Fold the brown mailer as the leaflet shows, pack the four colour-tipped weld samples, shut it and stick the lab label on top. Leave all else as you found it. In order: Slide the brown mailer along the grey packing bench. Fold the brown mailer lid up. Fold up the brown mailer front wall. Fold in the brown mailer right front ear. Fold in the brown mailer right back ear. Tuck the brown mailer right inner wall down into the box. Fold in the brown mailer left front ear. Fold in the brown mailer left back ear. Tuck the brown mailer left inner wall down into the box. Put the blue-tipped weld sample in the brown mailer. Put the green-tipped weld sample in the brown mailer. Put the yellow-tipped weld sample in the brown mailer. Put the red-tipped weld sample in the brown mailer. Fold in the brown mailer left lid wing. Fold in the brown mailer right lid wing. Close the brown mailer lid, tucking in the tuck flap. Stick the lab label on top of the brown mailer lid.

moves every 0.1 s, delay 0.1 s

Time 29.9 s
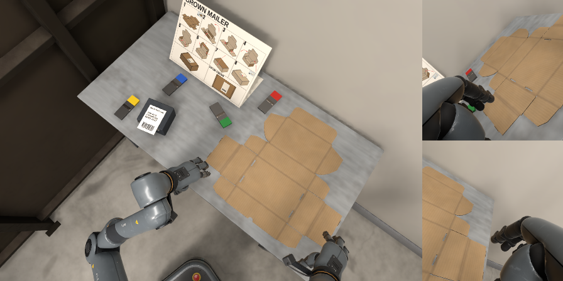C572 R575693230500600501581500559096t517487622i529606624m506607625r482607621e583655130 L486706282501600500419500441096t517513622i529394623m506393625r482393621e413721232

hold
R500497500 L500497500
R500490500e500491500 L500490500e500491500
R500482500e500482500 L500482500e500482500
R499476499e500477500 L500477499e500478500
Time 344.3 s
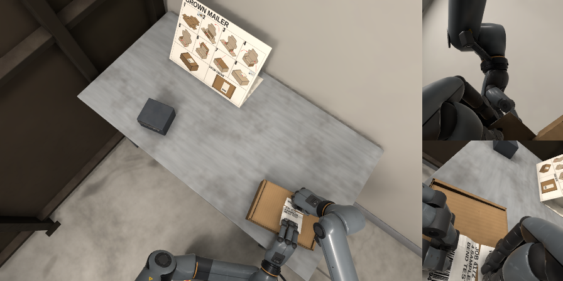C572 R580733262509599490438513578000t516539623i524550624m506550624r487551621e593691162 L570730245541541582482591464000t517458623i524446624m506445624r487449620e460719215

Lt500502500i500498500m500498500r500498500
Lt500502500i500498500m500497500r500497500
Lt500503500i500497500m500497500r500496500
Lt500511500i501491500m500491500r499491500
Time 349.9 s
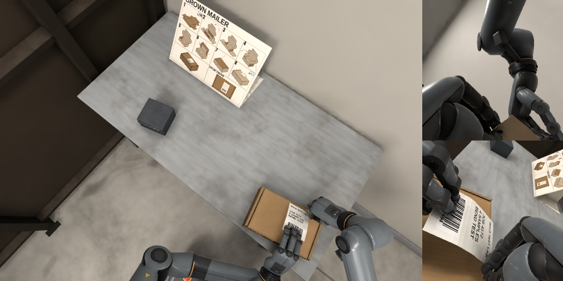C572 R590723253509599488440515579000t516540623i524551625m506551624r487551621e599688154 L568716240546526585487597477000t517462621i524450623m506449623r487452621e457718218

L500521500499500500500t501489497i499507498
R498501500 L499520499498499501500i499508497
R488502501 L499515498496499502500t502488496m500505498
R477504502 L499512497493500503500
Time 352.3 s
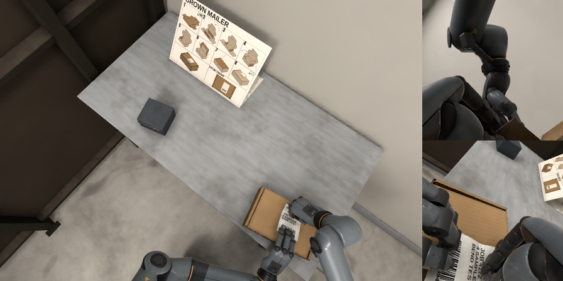C572 R577733255508599489440514579000t516539623i524549624m506550624r487551621e596694155 L567728238543541581481591464000t517466623i524449624m506449625r487451621e456721214

Lt500509500i501488501m500488500r499489500
Lt500512500i501487501m500487500r499484501
Lt500512500r499488500
Lt500508500
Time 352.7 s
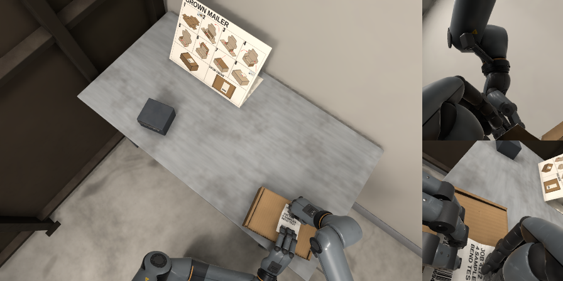C572 R577733255508599489440514579000t515540623i524550624m506550624r487551621e596694155 L567728238543541581481591464025t517477623i525437625m506436625r486436621e456721214

Li500498500
Lr500499500
hold
Lt500499500
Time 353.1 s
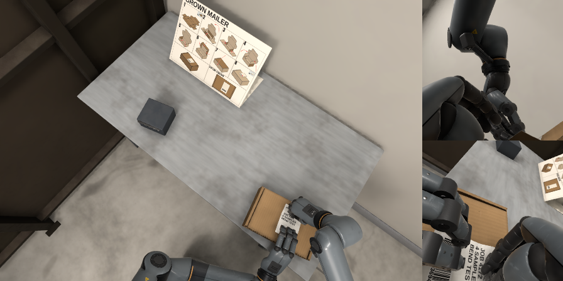C572 R577733255508599489440514579000t515540623i524550624m506550624r487551621e596694155 L567728238543541581481591464030t517481623i525435625m506435625r486434621e456721214

Lt500498501
Lt500497501
Lt500496500
hold
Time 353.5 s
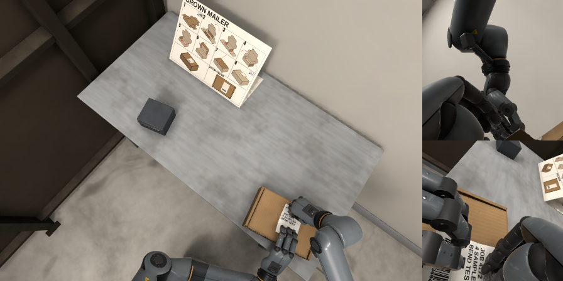C572 R577733255508599489440514579000t515540623i524550624m506550624r487551621e596694155 L567728238543541581481591464027t517478624i525435625m506435625r486434621e456721214

Lt500497500
Lt500498500
hold
hold
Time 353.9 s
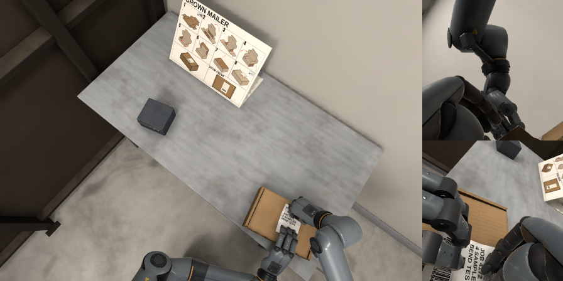C572 R577733255508599489440514579000t515540623i524550624m506550624r487551621e596694155 L567728238543541581481591464025t517476624i525435625m506435625r486434621e456721214

L500500500
L499500498
L498499497
L497499495
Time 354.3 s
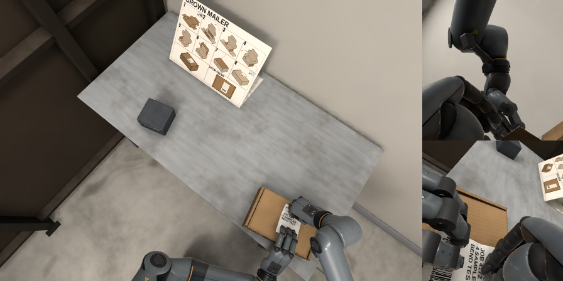C572 R577733255508599489440514579000t515539623i524550624m506550624r487551621e596694155 L566728238543541581481591464025t517476624i525435625m506435625r486434621e455722214

R500500500500500500500 L500500500
Lt499499499
hold
Ri500499500 Lt500501500
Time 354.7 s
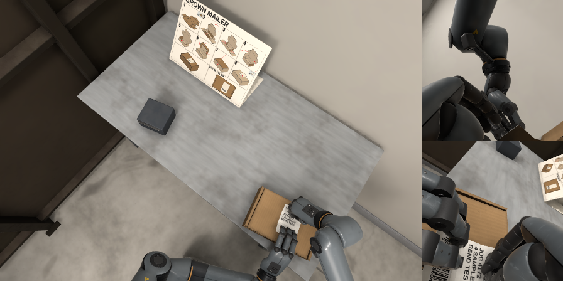C572 R577733255508599489440514579000t515540623i524551624m506550624r487551621e596694155 L566728238543541581481591464024t517475623i525435625m506435625r486434621e455722214

Lt500501500
hold
Lt500501500
R500502500
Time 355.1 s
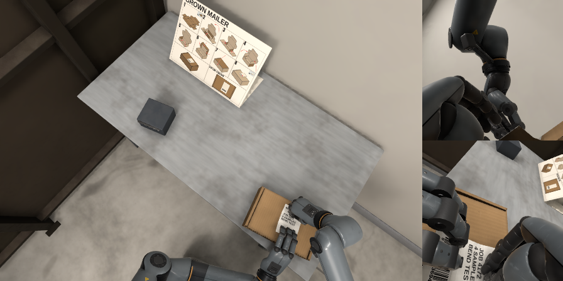C572 R577733255508599489440514579000t515540623i524550625m506550624r487551621e596694155 L566728238543541581481591464025t517476623i525435625m506435625r486434621e455722214

R501504500t501503499
R501507499
R501509499
hold
